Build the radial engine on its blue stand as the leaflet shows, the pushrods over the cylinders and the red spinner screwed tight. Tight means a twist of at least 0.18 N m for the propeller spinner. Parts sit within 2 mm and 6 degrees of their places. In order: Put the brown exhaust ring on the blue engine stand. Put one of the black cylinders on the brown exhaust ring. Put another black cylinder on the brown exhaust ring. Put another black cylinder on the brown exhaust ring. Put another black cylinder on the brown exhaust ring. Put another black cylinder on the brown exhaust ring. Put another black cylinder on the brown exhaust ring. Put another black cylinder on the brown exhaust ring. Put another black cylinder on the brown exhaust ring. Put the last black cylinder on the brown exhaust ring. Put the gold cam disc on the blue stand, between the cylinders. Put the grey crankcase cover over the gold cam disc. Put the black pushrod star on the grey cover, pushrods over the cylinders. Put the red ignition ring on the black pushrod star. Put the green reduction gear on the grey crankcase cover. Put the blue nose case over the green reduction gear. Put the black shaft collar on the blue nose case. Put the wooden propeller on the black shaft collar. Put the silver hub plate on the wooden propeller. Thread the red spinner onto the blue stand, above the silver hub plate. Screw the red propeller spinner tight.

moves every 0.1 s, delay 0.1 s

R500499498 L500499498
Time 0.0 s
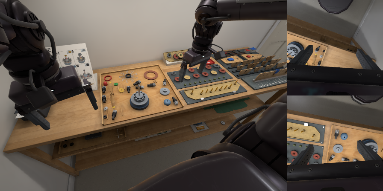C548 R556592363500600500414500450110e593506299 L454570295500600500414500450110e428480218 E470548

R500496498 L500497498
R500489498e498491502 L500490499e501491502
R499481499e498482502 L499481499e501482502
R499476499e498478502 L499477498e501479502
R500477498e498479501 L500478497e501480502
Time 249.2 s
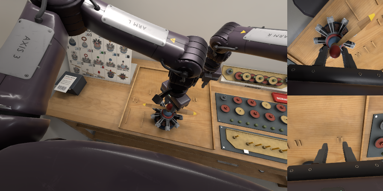C558 R574633348500600500598500478037e597532283 L530622311500600500450500587036e461526319 E513558

L499500499
hold
hold
hold
hold
hold
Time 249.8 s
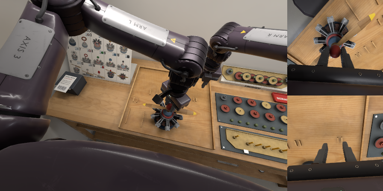C558 R574633348500600500598500478037e597532284 L530622311500600500450500587027e461526319 E513558

hold
L499499499500523500500e504493497
L499499499500546500500
L499499499500553500500
L499499499500554500500e505485493
L499499499500554500500
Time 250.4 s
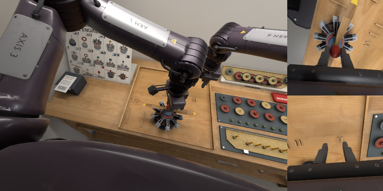C558 R574633348500600500598500478037e597532284 L530622311500600500513500599027e462520316 E513558

L499499499500553500500
L499499499500553500500e506486492
L499499499500554500500
L499499499500554500500
L499499499500554500500e508485490
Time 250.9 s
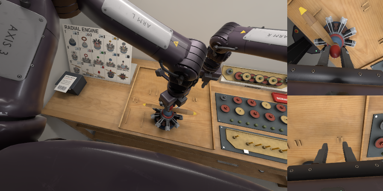C558 R574633348500600500598500478037e597532284 L530622311500600500592500539027e465512312 E513558

L499499499500554500500
L499499499501554500500
L499499499501554500500e509487487
L499499499500554500500
L499499499500553500500e510488486
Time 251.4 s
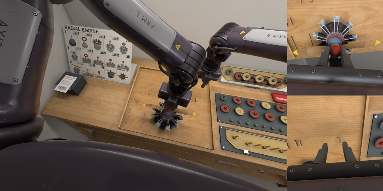C558 R574633348500600500598500478037e597532284 L530622311500600500580500441027e470504305 E513558

L499499499500553500500e507492491
L499499499500554500500
L499499499500554500500e502499499
L499499499500554499500e498504504
L499499499500552499500e500503503
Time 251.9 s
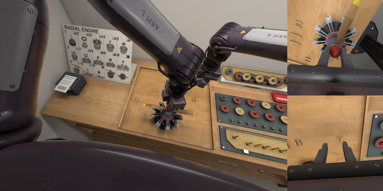C558 R574633348500600500598500478037e597532284 L529622311500600500491500400027e472501302 E513558

L499499499500547500500e500503503
L499500499500542500500
L499500499500540500500e500503502
L499500499500538500500
L499501499500528500500e501502501
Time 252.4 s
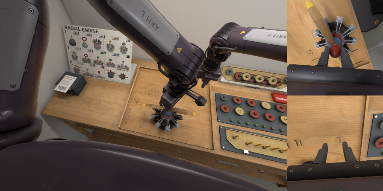C558 R574633348500600500598500478037e597532284 L529622311500600500419500441027e472501302 E513558

L499501499500519500500e499505505
L499501499500515500500
L499499499500499500500
hold
hold
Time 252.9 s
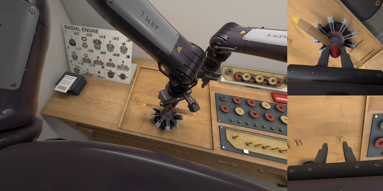C558 R574633348500600500598500478037e597532284 L530622311500600500409500459027e471502303 E513558

hold
hold
L499500500500513500500
L499500500500528500500e502500499
L499500500500535500500
L499500499500534500500
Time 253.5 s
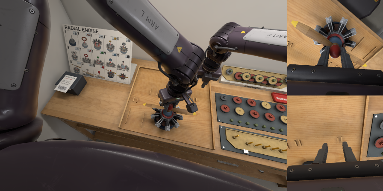C558 R574633349500600500598500478037e597532284 L530622311500600500403500477028e472502303 E513558

L499500499500521500500
L499500499500507500500
hold
hold
L499500499500502500514
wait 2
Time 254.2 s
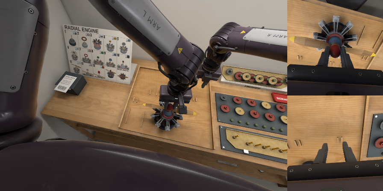C558 R574633348500600500598500478037e597532284 L530622311500600500400500508026e473500301 E513558

hold
hold
hold
L497493499
L496482500500498499500
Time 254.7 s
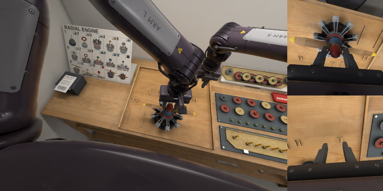C558 R574633348500600500598500478037e597532284 L529621311499600500400500510040e472500300 E513558

L492476501500495499500
L484477502500492500500
L477482504500489500500
L470489505500485500500
L466495506500483501500
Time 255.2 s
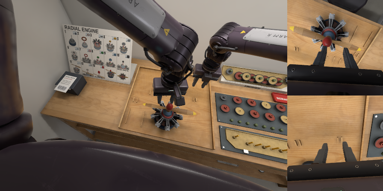C558 R574633348500600500598500478037e597532284 L522612313501600500400501495040e463494299 E513558

L465497507500482501500
L466497506500482500500e468503507
L467497506500482500500e463510512
L470497505500484500500e464514512
L475498504500487500500e470514510
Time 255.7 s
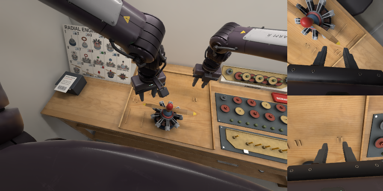C558 R574633348500600500598500478037e597532284 L502610317500600500409500459040e441496303 E513558

L483499503500491501500e481511507
L493499501
hold
hold
hold
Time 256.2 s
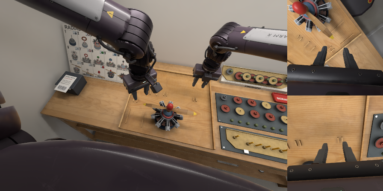C558 R574633348500600500598500478037e597532284 L498609318500600500413500451040e435499304 E513558

hold
hold
hold
hold
hold
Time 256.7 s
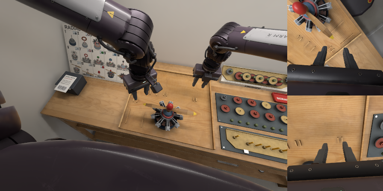C558 R574633348500600500597500478037e597532284 L498609318500600500413499452040e435498304 E513558

hold
hold
hold
hold
hold
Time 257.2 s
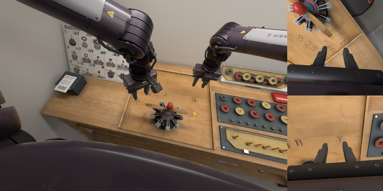C558 R574633348500600500598500478037e597532284 L498609318500600500413499452040e435498304 E513558

done
